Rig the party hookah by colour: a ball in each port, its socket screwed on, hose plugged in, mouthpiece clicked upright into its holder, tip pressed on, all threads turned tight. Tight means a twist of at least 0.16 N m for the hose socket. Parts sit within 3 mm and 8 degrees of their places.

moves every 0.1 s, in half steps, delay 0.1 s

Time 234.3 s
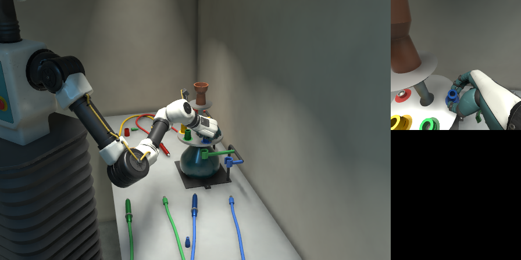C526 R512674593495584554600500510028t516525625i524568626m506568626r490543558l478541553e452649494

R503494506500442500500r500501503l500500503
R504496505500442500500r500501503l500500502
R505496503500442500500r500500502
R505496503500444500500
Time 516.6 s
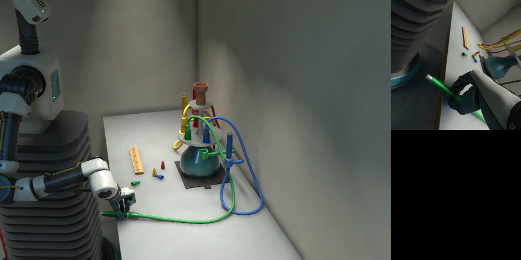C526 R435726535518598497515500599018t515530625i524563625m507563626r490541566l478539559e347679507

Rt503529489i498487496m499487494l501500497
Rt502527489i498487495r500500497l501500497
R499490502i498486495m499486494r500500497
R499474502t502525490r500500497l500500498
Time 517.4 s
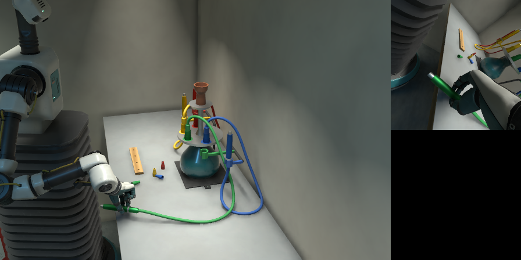C526 R436718535517599499517498598015t515533624i523563625m505563625r490540560l479539554e348674502

R553454514526538516500
R557456516528540516500r500501498l500501498
R558456514529538517500
R557458516532536517500
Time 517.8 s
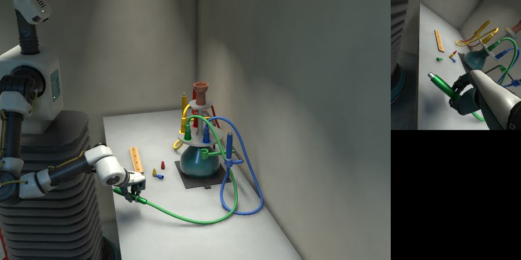C526 R446707538508599512542486590015t515533624i523563625m505563625r490541558l478541552e356674501

R557462516532536517500r500501499l500501499
R556466518532534517500
R560468520533534519500
R559470521535532520500
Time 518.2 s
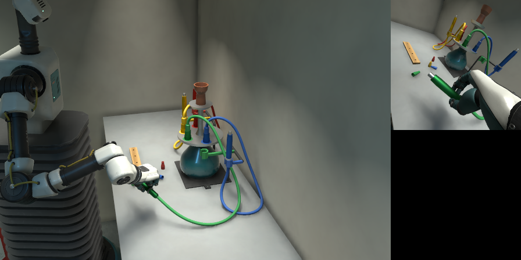C526 R458699542501594534566474571015t515533624i523563625m505563625r490542556l478542551e365676505

R558468523536530518500
R557464525537526519500
R559460526538524522500t501526490
R560458528540522523500
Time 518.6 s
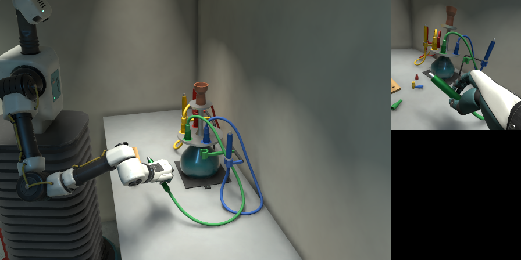C526 R470693547497582557583470547015t515533624i523563625m505563625r490543556l478542551e374679512

R560456533540522523500
R559454535539520525500
R556452536541516526500
R555450537541514526500
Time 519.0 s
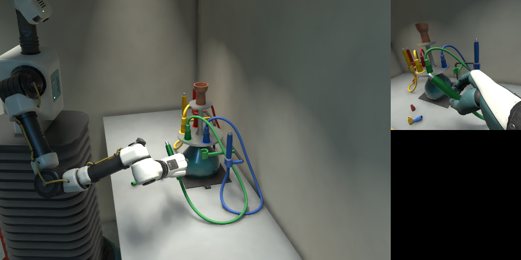C526 R483683554495561579594475525015t515533624i523563625m505563625r490543556l478542551e385679520

R554446539541512526500
R555444542541510526500
R550444542538508526500
R543448538535504525500
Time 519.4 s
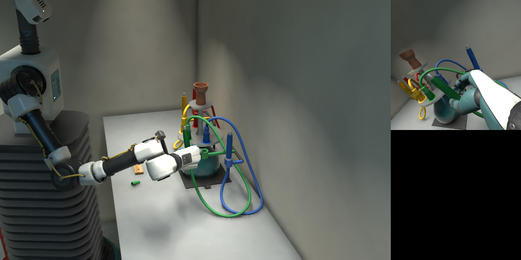C526 R495672563493533594599489512015t514533624i523563625m505563625r490543556l478542551e396677527

R530460529525502517500
R512480515512502508500
hold
hold
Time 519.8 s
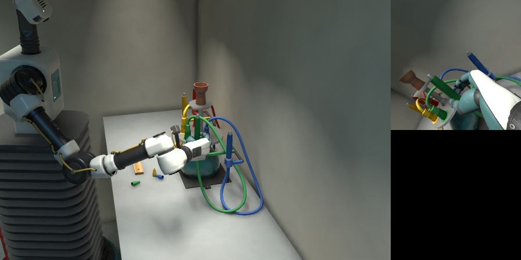C526 R502664569492514599600500509015t514533624i523563625m505563625r490543556l478542551e403674533

hold
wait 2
R496496503
hold
hold
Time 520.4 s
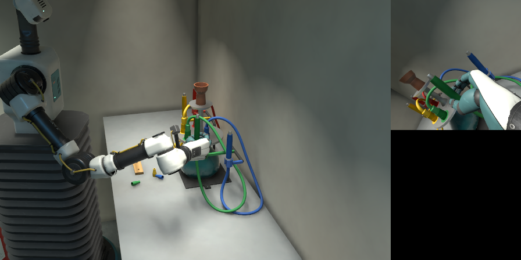C526 R502664569492514599600500508015t514533624i523563625m505563625r490543556l478542551e403674533

hold
R513498509
R529500513
R535500516
R530504511
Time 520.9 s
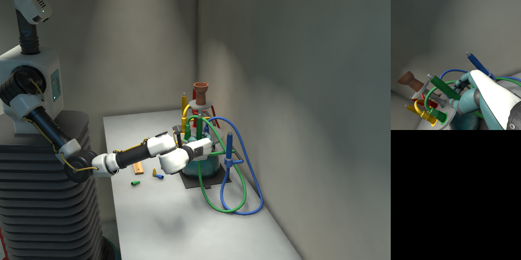C526 R505664570492514599600500508015t514533624i523563625m505563625r490543556l478542551e405673534

R517510506
R504516502
R497520501
R496520503
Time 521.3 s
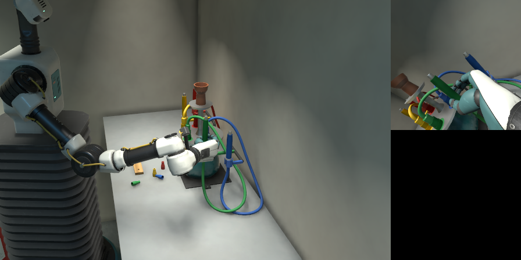C526 R509667571492514599600500508015t514533624i523563625m505563625r490543556l478542551e409670537

R498512504
hold
hold
hold
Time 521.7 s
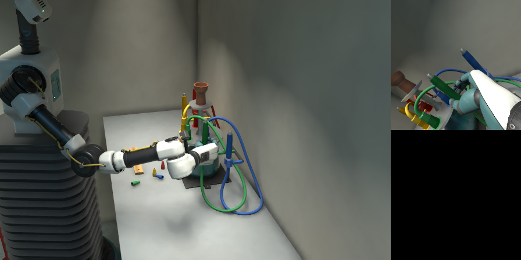C526 R509670571492514599600500508015t515533624i523563625m505563625r490543556l478542551e409670537

R496512503t501530486i498485494m500484492
R496524503t503536482i498481493m500481490
R495528502t503537481
R493532501
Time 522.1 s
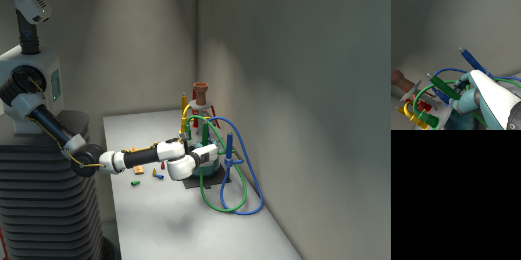C526 R509671571492514599600499508014t516533624i524563625m507562625r490543556l478542551e409670537

R491538500t500537481i495481492
R491540500t502538479m496481491
R490536502
R489538503
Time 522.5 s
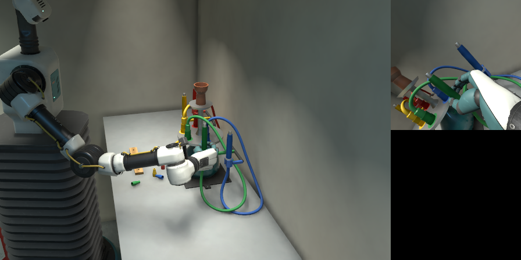C526 R509675571492514599600499508014t518534624i524563625m510563625r490543556l478542551e409670537

R490538502
Rt500535481
R496524503
R499514502
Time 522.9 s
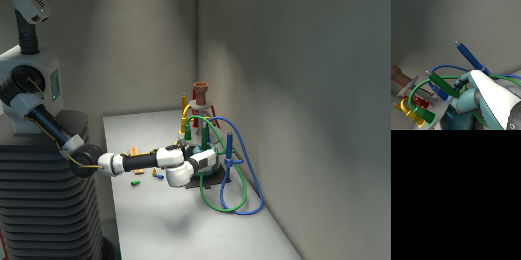C526 R508676571492513599600497508013t522537623i524565625m510565625r490543556l478542551e409670537

R501506503
R501500503
R501500503
hold
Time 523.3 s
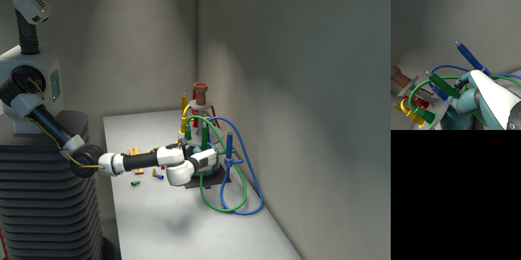C526 R508676571492514599600499508013t520536623i523564625m510565625r490543556l478542551e409671537

hold
R499500502t500528487i498485495m497484493
R499498502t500510497i500495499m498494498
R499496502t500499500i500501500m500501500
R501492498t500497500i500503500m501503500
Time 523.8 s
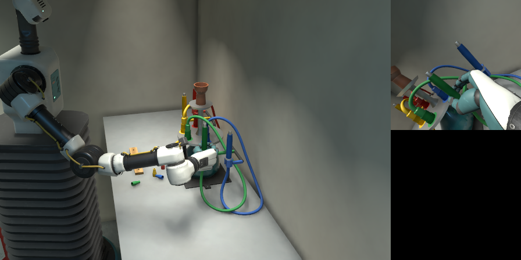C526 R508675571492514599600500508015t520535623i523565625m509565626r490543556l478542551e409671537

R501488480t500496500i500505500m501505500
R501486455t498491500i500508500m499507500r500499502l500498504
R499490432500502500500t496490500i500504500m498503500r500498506l500499503
R494496420497506501500t496493501i500501500r500499505l501498506
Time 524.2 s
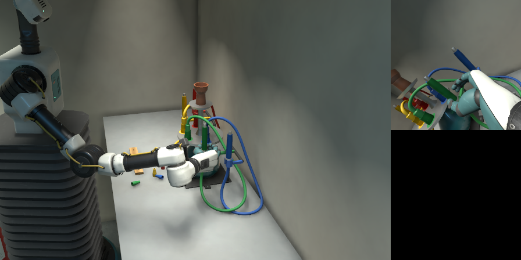C526 R509674565492514599600500508028t519528624i523571625m509571626r490542557l478541552e409669534

R481506409495512502500m498499500r500499503
R469512403493518505500r500500502l500500503
R459516400490522506500t499501500r500500502l500500502
R452512401488522505500r500500502l500500502
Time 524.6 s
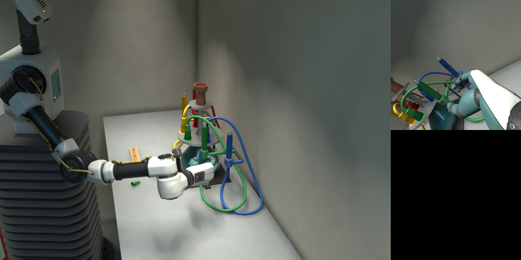C526 R506676544502518598600503498033t516523625i523571625m507571626r490541562l478540557e405667524

R443506405488520505500r500500502
R436500411486518506500r500500502
R423492422483516507500l501500501
R413486437482512509500r500500502
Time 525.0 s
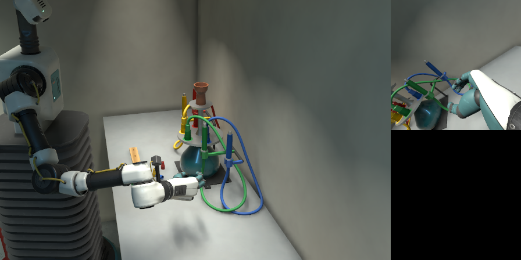C526 R494678524515529595598506483032t515523624i523571625m507571626r490541565l478540559e388670509

R403482470481504510500l500499501
R398488501477498513500
R402514524474494516500
R412542527467492517500
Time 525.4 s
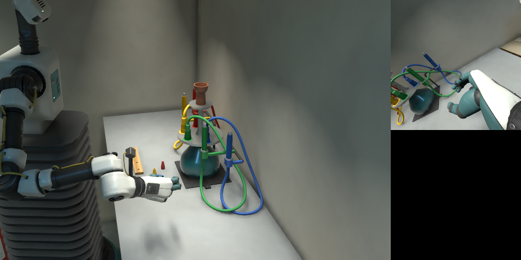C526 R474677518515544588597511478032t515523624i523571625m507571626r490541566l478539560e364660491

R426566516461492514500
R441582501459494510500
R445588494454494506500
R442586495452492502500
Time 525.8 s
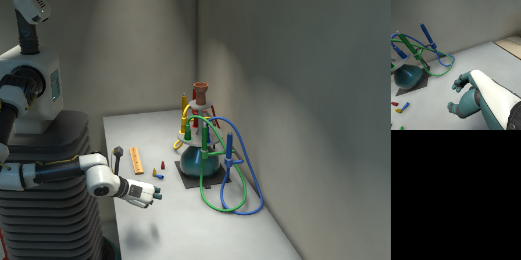C526 R459693520506568573597514479032t515523624i523571625m507571626r490541566l478539560e352649484

R436576498449488498500
R431566503450486497500
R432550510452484493500
R439536514459482492500
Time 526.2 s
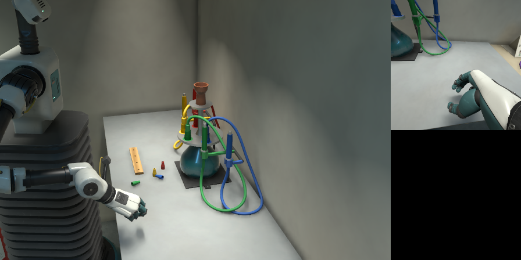C526 R445710518502590544599505484032t515523624i523571625m507571626r490541566l478539560e342650485

R462518512476488494500
hold
hold
hold
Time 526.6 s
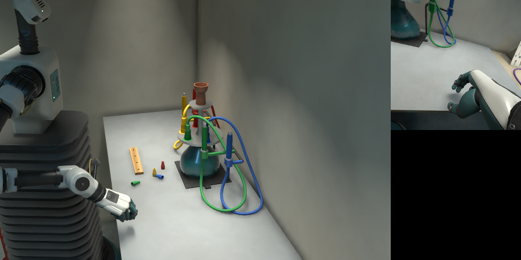C526 R438714519503595531600500490032t515523624i523571625m507571626r490541566l478539560e336650486

R502498501
hold
R502498501
hold
hold
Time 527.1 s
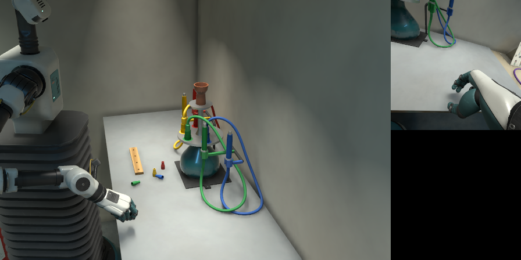C526 R438714519503595531600500490032t515523624i523571625m507571626r490541566l478539560e336650486

hold
B500501503
B498506513
B495512527
B493518542
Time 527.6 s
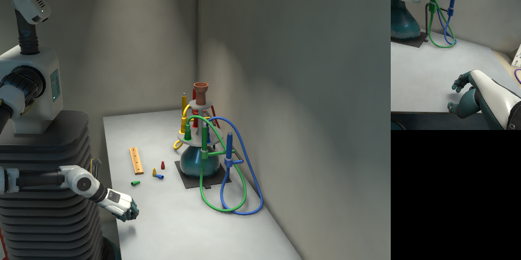C526 R440714521503595531600500491032t515523624i523571625m507571626r490541566l478539560e338650487

B491522554
B489526563
B488529569
R500498500 B487530574
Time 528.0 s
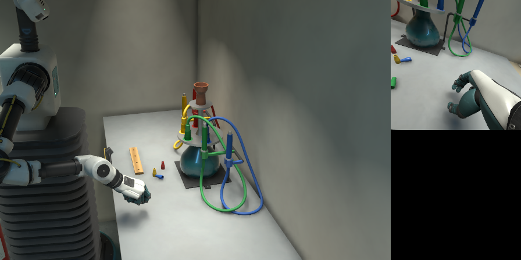C526 R447714545498595531600500507032t515523624i523571625m507571626r490541566l478539560e352650496

B487531575
B488529572
B489527566
B490524558
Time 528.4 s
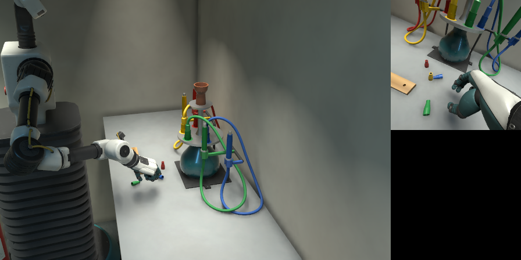C526 R453714581491595530596500528032t515523624i523571625m507571626r490541566l478539560e370650512

B492519546
B494514533
B497508518
hold
